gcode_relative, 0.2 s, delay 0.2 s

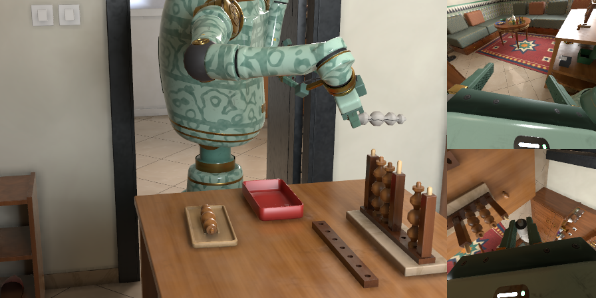R 439 -470 256, 21 65 -73, -38 75 55, 22. L 238 429 168, 79 -53 -31, -61 -73 -30, 110. Base. Camera 502 -2012 633, -22 93 -29, 97 23 0

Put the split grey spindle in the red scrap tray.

T1 G91 G1 X-22.0 Y5.5 Z-22.3 A-3.2 B-5.4 C14.4 S0.0
